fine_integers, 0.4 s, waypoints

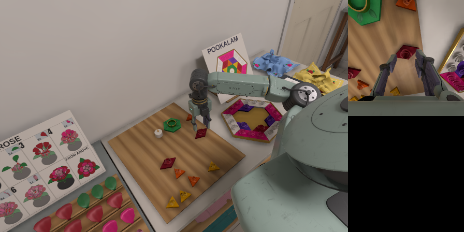R 647 2 67, 0 0 -100, -3 -100 0, 46. Base. Camera 66 314 761, 69 -23 -68, -41 -90 -12
64748,164,6676,31387,-398,62,4608,0,0,0

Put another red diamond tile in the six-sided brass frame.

64733,151,4298,31394,-403,66,4605,-3,0,0
